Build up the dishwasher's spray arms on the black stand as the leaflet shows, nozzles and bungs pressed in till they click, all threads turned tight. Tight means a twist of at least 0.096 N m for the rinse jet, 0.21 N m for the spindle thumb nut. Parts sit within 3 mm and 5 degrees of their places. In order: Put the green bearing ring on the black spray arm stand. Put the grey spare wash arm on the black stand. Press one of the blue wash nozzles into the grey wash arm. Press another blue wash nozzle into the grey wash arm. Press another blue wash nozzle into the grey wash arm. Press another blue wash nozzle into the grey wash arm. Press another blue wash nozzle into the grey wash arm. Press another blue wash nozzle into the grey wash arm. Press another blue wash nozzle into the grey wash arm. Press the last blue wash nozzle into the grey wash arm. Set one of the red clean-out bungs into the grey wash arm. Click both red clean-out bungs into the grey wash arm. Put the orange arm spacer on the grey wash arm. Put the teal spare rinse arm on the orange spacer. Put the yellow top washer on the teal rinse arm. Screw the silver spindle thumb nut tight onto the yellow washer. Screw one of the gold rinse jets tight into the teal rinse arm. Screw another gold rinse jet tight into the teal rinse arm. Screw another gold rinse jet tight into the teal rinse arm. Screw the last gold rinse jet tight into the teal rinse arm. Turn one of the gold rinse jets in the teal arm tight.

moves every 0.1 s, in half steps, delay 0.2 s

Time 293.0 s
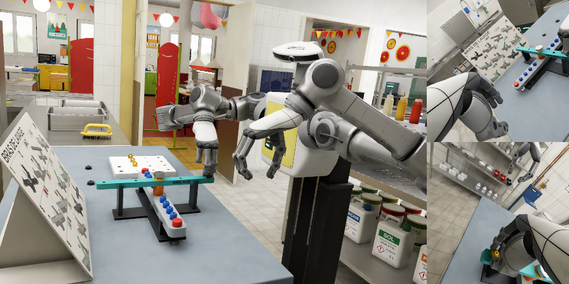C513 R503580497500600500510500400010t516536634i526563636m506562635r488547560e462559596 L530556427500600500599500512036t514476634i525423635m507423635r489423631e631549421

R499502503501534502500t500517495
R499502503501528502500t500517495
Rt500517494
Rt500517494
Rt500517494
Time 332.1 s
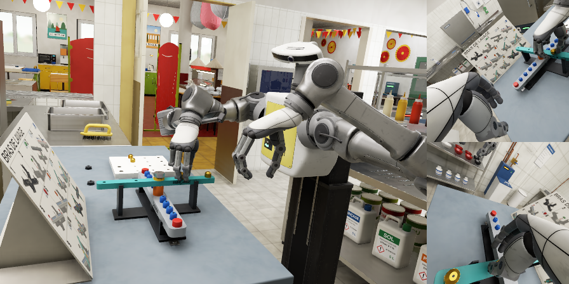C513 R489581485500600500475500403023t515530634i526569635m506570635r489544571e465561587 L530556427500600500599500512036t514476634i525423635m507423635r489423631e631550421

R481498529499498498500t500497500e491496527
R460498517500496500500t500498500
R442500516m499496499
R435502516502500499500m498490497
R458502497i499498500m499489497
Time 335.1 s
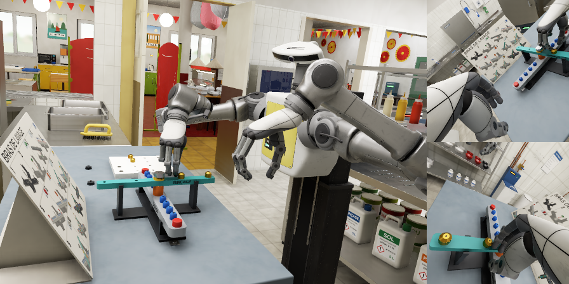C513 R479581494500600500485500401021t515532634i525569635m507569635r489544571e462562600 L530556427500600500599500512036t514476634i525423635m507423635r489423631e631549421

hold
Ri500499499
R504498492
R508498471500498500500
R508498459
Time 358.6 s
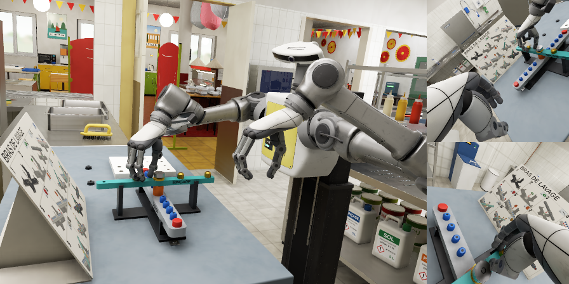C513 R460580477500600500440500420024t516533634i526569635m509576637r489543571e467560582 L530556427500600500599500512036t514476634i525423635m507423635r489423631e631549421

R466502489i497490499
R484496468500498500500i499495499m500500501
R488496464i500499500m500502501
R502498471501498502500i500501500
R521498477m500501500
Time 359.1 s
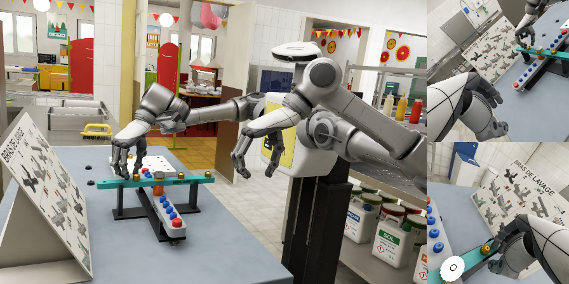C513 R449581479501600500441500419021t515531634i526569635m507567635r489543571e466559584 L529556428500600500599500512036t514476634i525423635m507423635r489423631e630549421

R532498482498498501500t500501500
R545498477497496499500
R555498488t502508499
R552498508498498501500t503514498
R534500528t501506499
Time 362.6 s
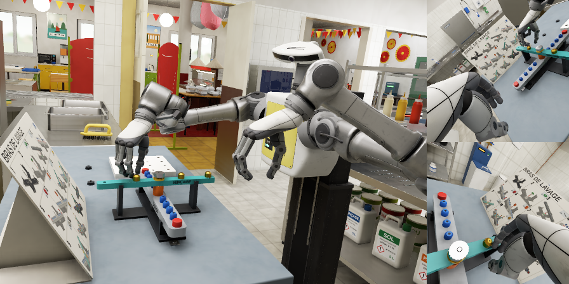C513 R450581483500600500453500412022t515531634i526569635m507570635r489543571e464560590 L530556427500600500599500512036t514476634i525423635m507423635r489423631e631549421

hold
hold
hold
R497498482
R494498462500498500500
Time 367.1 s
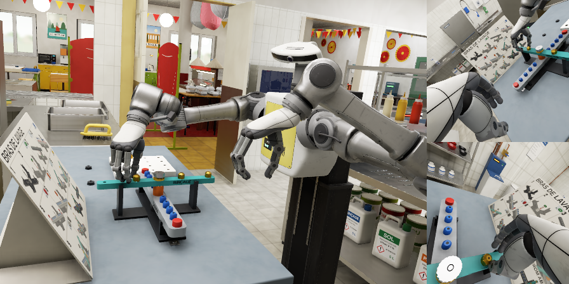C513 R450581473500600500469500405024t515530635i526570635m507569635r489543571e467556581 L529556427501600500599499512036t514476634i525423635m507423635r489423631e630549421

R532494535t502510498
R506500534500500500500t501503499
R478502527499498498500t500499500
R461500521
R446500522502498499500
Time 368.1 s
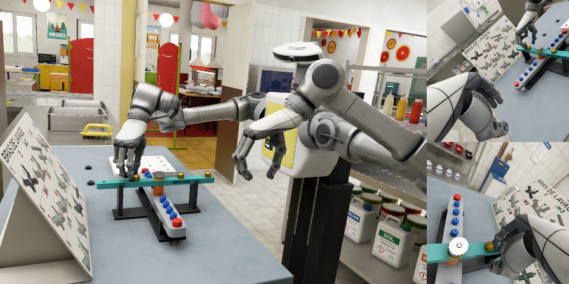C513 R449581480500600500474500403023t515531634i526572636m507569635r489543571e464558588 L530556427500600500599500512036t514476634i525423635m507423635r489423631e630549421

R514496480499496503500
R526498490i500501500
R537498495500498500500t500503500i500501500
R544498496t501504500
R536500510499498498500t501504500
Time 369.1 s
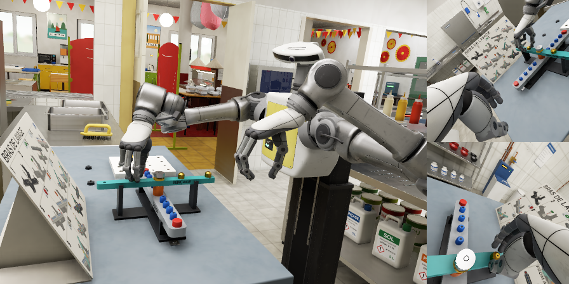C513 R455581476499600500478500402021t516532635i525570635m507570635r489543571e466558585 L531556427500600500599500512036t514476634i525423635m507423635r489423631e631550421

hold
hold
R503496503
R503496503
hold
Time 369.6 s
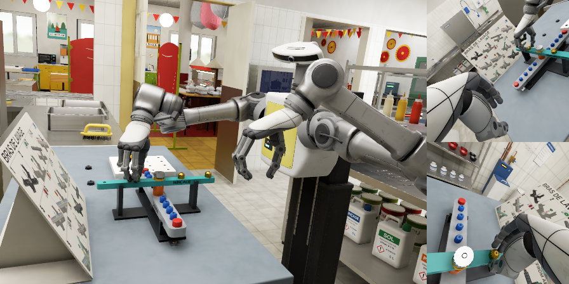C513 R454581477500600500478500403022t515532634i525570635m507570635r489543571e466558585 L530556427500600500599500512036t514476634i525423635m507423635r489423631e631549421

hold
R501498504
hold
Rt501504500i500497500m500497500
R504498500t501505500i500496500m500495500
Rt501505500i500496500m500495500
Rt500500499i500495500m500495500
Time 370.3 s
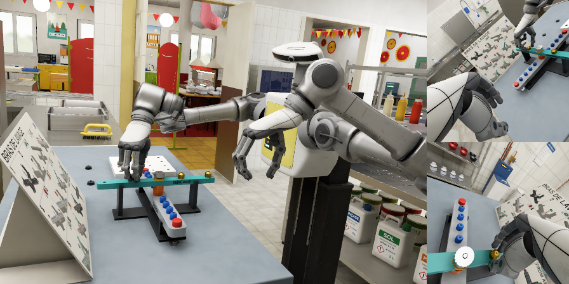C513 R454581477500600500478500403020t516532634i525569635m507569635r489543571e466558585 L530556427500600500599500512036t514476634i525423635m507423635r489423631e631549421

Ri500495500m500495500
Ri500495500m500500499
Rt501506499i500498499m500497498
Rt502519495i499494497m500492496r500500498
Rt502523492i498492496m499489495r500500497
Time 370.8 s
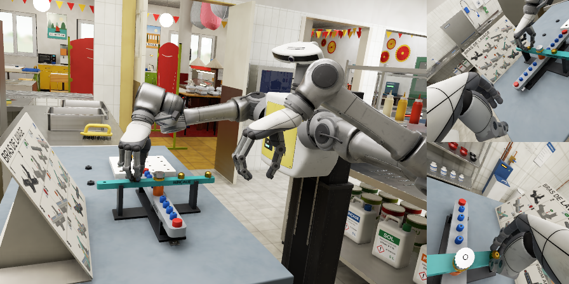C513 R454581476500600500478501403014t516533634i526562636m507564635r489543571e466558585 L530556427500600500599500512036t514476634i525423635m507423635r489423631e631549421

Rt502521493i498491497r500500497
R501496504498508501500t502520493i498491497r500500497
R501496504498522501500t502521492i498490496m500489495r500500497
R501498502500532500500t502520493m500490496r500500497
R503498501500534500500t502521492m500489495r500501497
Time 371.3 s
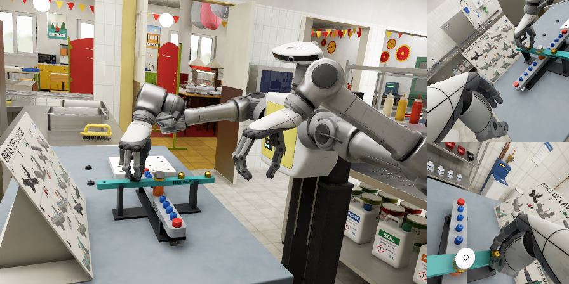C513 R454581477500600500473500404010t516536634i526562635m506563635r489544567e466559585 L530556427500600500599500512036t514476634i525423635m507423635r489423631e631549421

R503496503500534500500t502525491i498489496m500487495r500501497e504496488
R501496504500534500500t503527488i497488495m500486493r500501497
R501496502500534500500t503529488m499484492r500501498
R503496501501534502500t503529488
R503496501501536502500t503528488r500502499
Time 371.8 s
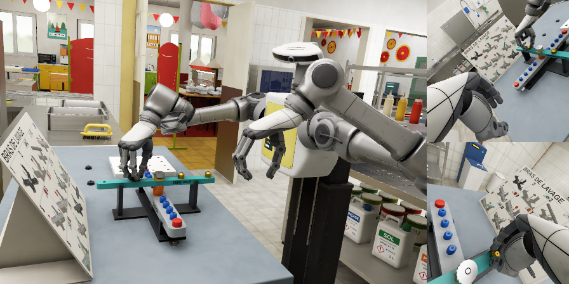C513 R454581477501600500444500417009t516537634i526561634m508564635r489545562e466559583 L530556427500600500599500512036t514476634i525423635m507423635r489423631e631549421

R501496504500536500500t503528488i498490496
R501498504500534500500t503529488i498489496m499481491
R501498504500534500500t502529488i498490496e510486475
R500496504500528500500t502528488
Rt502528488i498492497
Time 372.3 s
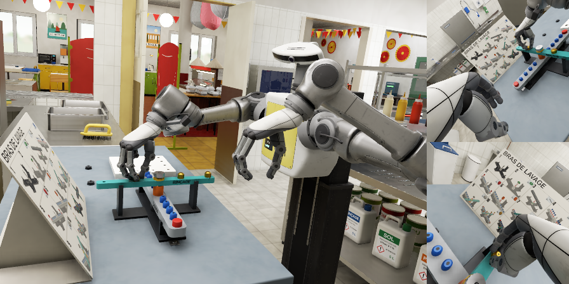C513 R455581476500600500421500439008t517538633i525558634m508565636r489547560e469560578 L530556427500600500599500512036t514476634i525423635m507423635r489423631e631549421

Rt502528488m497479490
Rt502528488
R502498506t503529488
R502498506t501515495i499496498m497489495
R502498506500502500500t500499500i500499500m499500500
Ri500501500
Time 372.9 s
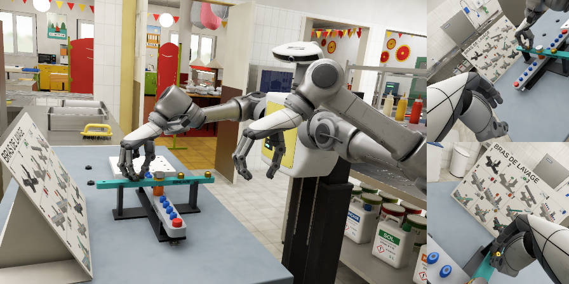C513 R455581476500600500416500447008t516538634i526558634m510566636r489547560e470558576 L530556427500600500599500512036t514476634i525423635m507423635r489423631e631549421

Rt500499500m500499500
Ri499501500m500500499
Rt500499500
R500488504t499495499i500505499m500504499
R500470506t499492500i500512500m499507499r500498505e498476494
R499458513i500514500m498506500
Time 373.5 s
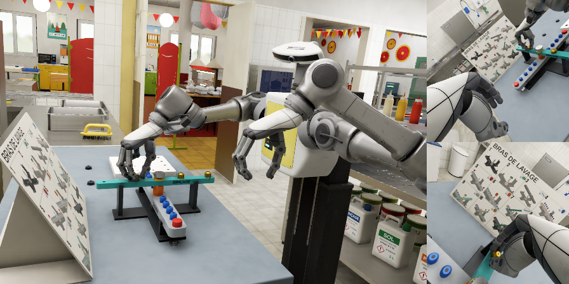C513 R455581476500600500415500448013t516536634i526561635m510569636r489547560e470558576 L530556427500600500599500512036t514476634i525423635m507423635r489423631e631549421

R498454524i500508501m498502500r500499506
R491464544r500499506
R482482571502498499500m499499500
R477496592i500499500r500499503
R475502603500498500500e471520588
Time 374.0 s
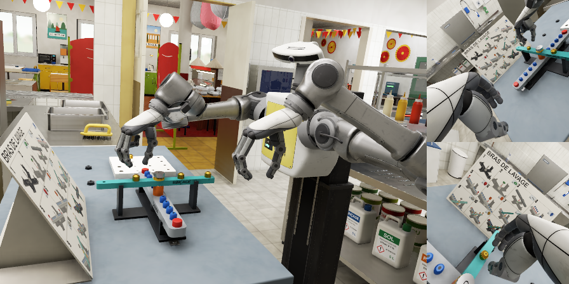C513 R453571482500600499415499447030t515528634i526574635m507575635r489545568e467553579 L530556427500600500599500512036t514476634i525423635m507423635r489423631e630549421

R474504606500496500500e474518595
R474506606e480518600
R474508608501498497500
R474510606501498497500
R472512607502496499500
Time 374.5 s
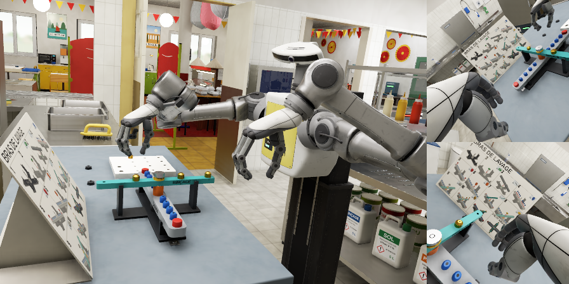C513 R446572508499600499416499445030t515528634i526574635m507574636r489544571e460558604 L530556427500600500599500512036t514476634i525423635m507423635r489423631e631550421

R473514609
R474514608502498499500
R474516606501498497500
R474518606501498497500
R475518603502498499500
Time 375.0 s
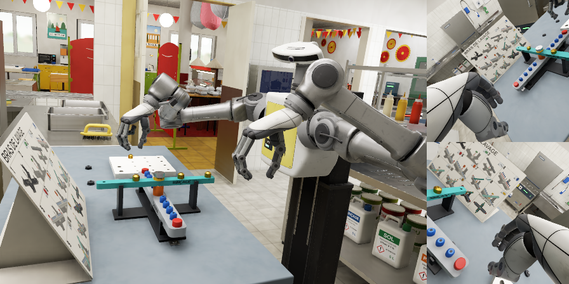C513 R439576537499600499418499443030t515528634i526574635m507574636r489544571e460564633 L530556427500600500599500512036t514476634i525423635m507423635r489423631e631550421

R473518604502498499500
R473520604500498500500
R474520606500498500500
R474520606
R475520603500498500500e549482584
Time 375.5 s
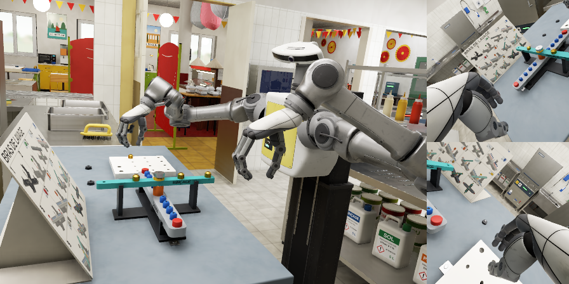C513 R431581566500600500419499442030t515528634i526574635m507574636r489544571e469566661 L530556427500600500599500512036t514476634i525423635m507423635r489423631e631550421

R474522602e554484582
R478528589500498500500
R484538566
R492548541
R497556520
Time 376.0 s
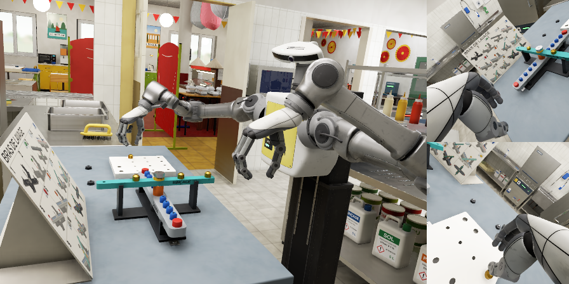C513 R424588593500600500420500440030t515528634i526574635m507574636r489544571e483563684 L530556427500600500599500512036t514476634i525423635m507423635r489423631e631550421

R500552506
R501538502
R503520501
R503506501
hold
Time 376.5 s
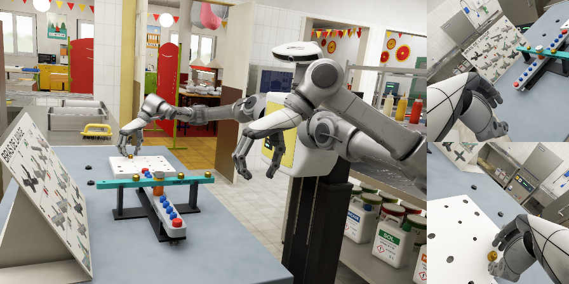C513 R422601598500600500420500440030t515528634i526574635m507574636r489544571e489569688 L530556427500600500599500512036t514476634i525423635m507423635r489423631e631550421

hold
hold
hold
R499500498
hold
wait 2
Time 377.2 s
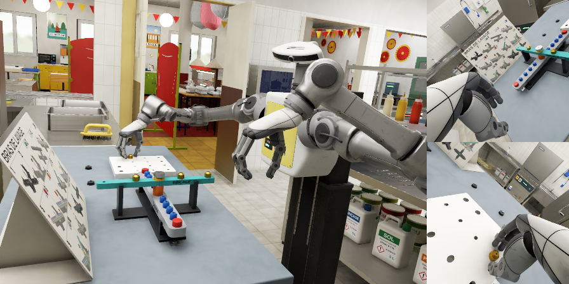C513 R422602598500600500420500440030t515528634i526574635m507574636r489544571e489569688 L530556427500600500599500512036t514476634i525423635m507423635r489423631e631550421

Ri500499500m500498500
Rt501504501i500496500m500495500
Ri500496500m500495500
Rt501504500i500495500m500494500
Rt501505500i500495500m500494500
Rt501505500i500495500m500494500
Rt501505500i500495500m500494500
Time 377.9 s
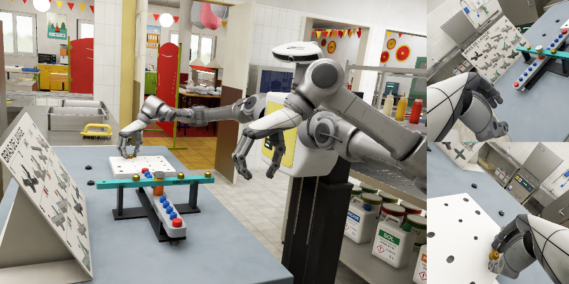C513 R422602598500600500420500440021t515531634i526569635m507568636r489544571e488570688 L530556427500600500599500512036t514476634i525423635m507423635r489423631e631550421

Rt500499500i500495500m500494500
Ri500497500m500499499
Rt501510498i499498499m500497498
Rt502518495i499497498m500495497r500500497
Rt502522493i498494497m499492496
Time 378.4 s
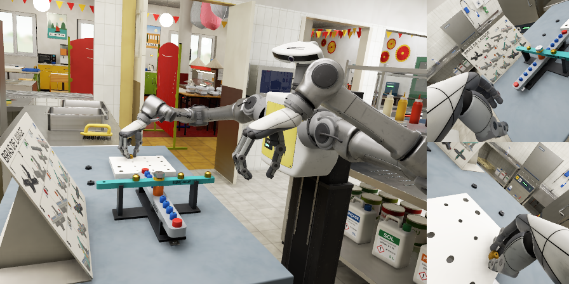C513 R422602598500600500420500440014t515532635i526562636m507561636r489544571e488569688 L530556427500600500599500512036t514476634i525423635m507423635r489423631e631550421

R501496502t502516495m499493497r500500497
R500484500t501515495r500500497
R502468499t501515495r500500497
R504452492t501517494i499492497m500492496r500500497
R503444480t501515496i499492498m500493497r500501497
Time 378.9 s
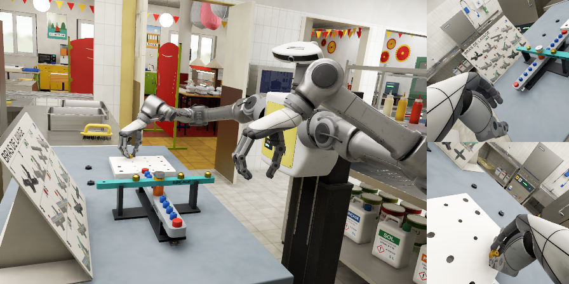C513 R422601598500600500420500440010t516536634i525564635m506562636r489544567e488569688 L530556427500600500599500512036t514476634i525423635m507423635r489423631e631550421

R504448454500496500500t501512497i499493498m500494497r500501497
R507458429500494500500t501512496r500501497
R510464408500492500500t501512496r500501498
R511468400500492500500t501513496
R512470397500492500500t501513496r499502499
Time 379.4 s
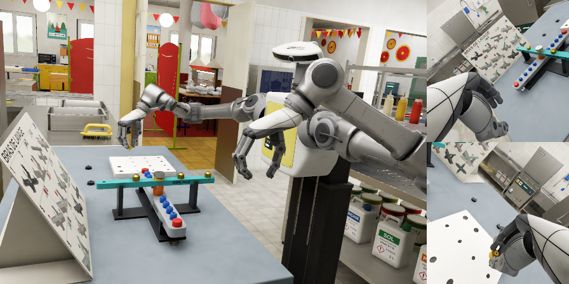C513 R423588588500600500422500438011t516536634i526564635m507562635r489545562e480565680 L530556427500600500599500512036t514476634i525423635m507423635r489423631e631549421

R512470397500492500500t501513496
R512472397500490500500t501513496
R510474396498490501500t501514496
R510474396498492501500t501515495m499493497
R511476398498492501500t501517495i498492497m499492497
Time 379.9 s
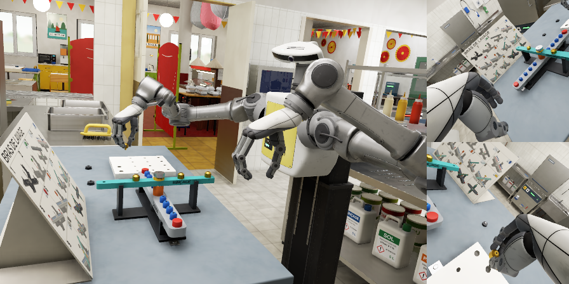C513 R426581559501600501427501432011t516536634i526563635m507562635r488547560e466565655 L530556427500600500599500512036t514476634i525423635m507423635r489423631e631549421

R512478397498492501500t501517494i498491497m500492496
R512478397499492503500t501517495
R512480395499490503500t501517495
R512482395498490501500t501517495
R510484396496492501500t501517495
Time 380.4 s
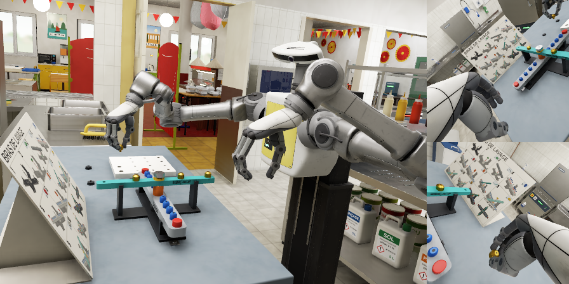C513 R428575530501600501432501426010t516536634i526563635m507561635r488547560e459561628 L530556427500600500599499512036t514476634i525423635m507423635r489423631e631550421

R511486398496492501500t501517494
R510486396498492501500t501517494
R510488396499492503500t501517495
R510490396497492503500t500517495
R511492398496492501500t500517495e530468403
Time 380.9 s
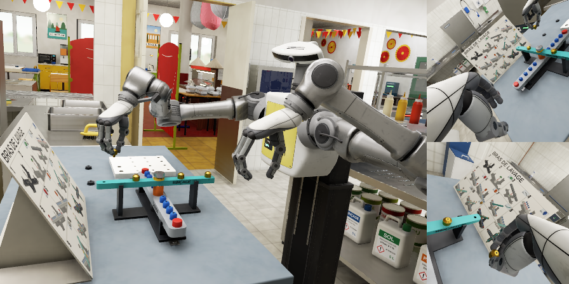C513 R431571500501600501439502421010t516536634i526564635m507562635r488547560e460555600 L530556427501600500599499512036t514476634i525423635m507423635r489423631e631549421

R510496407496492501500t500517494
R507504423497494503500t500517494
R504522449t500517494
R501536474496498501500t500517495
R499536492t500517495
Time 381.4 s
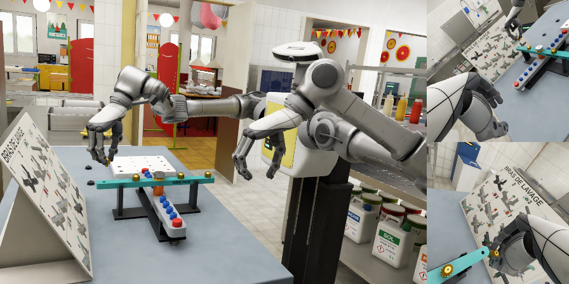C513 R434570472501600501445501416010t516536634i526563635m507562635r488547560e469547575 L530556427500600500599500512036t514476634i525423635m507423635r489423631e631549421

R498526501498500501500t500517495m499492497
R501514504t500517494
Rt500517494
R501498504t499512496i499493497m500495497
Rt499511496
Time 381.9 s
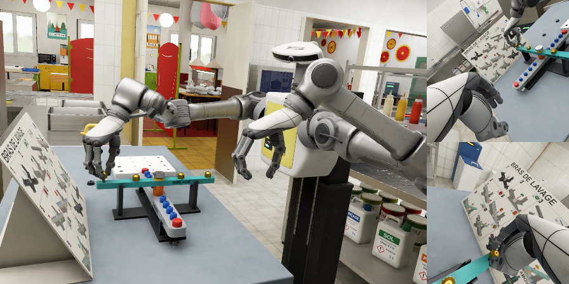C513 R434578468500600500446500416010t516536634i526564635m507562636r488547560e471551572 L530556427500600500599500512036t514476634i525423635m507423635r489423631e631549421

Rt499512497i498494498
Rt499512496m500495498
Rt499513496
R500496506t499512496
Rt499512497i499493498
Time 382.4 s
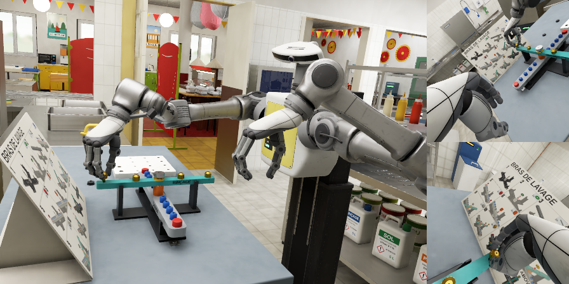C513 R434578468500600500446500416011t516536634i526564635m507562635r488547560e471551573 L530556427500600500599500512036t514476634i525423635m507423635r489423631e631549421

Rt499512497
Rt499512497
Rt499512496
R503500503t499512496
R502502506t499512496
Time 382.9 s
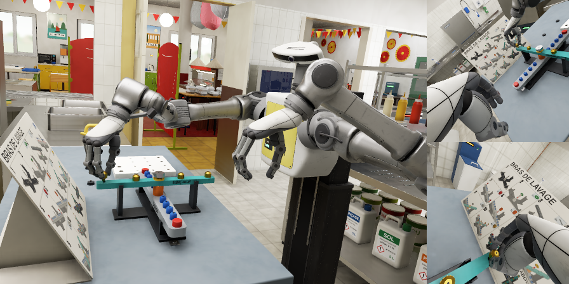C513 R434578469500600500446500416011t516536635i526564635m507562635r488547560e470551573 L530556427500600500599500512036t514476634i525423635m507423635r489423631e631549421

R503504507t499512497
R502506506t499512497
R501508504t499512497
R501508502t499512496
R501504504500508500500t499512496
